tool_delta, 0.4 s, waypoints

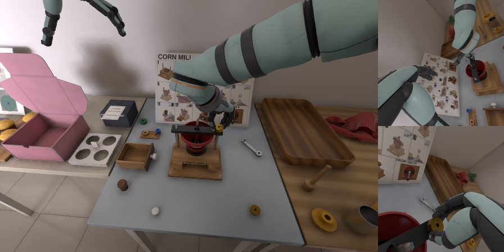R 88 326 345, 0 100 0, 93 0 38, 19, tips 10 23 104, 22 53 105, 10 56 105. L -193 90 337, 0 100 1, -87 0 -49, 81, tips 13 25 95, 18 -104 95, 3 -104 96. Base. Camera 500, 0 68 73, 100 0 0

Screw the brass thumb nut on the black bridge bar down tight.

R500499499500500534483t512533484i496485494m494480490 L500501500499500499500t500500500i500500500m500500500 B500500500
